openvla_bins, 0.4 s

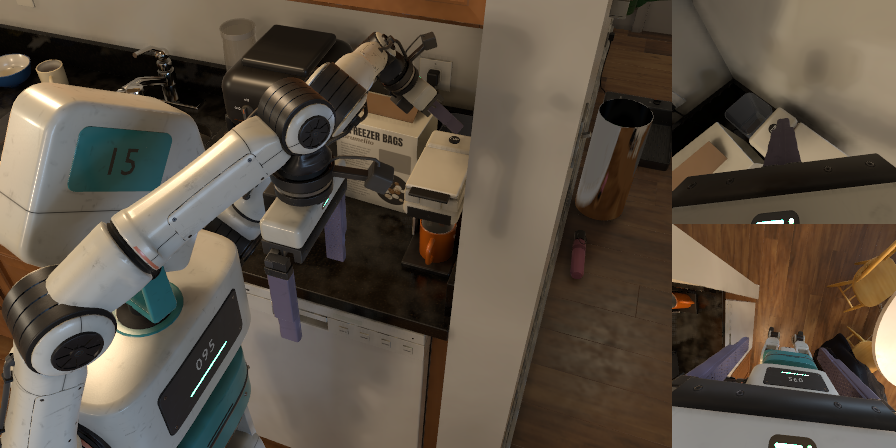R -27 81 848, 5 72 69, -38 65 -66, 128. L 243 -202 1394, 67 42 62, 37 54 -76, 0. Camera 1109, -5 -73 -69

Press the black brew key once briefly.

128 128 128 128 128 128 255 136 135 152 124 129 127 0
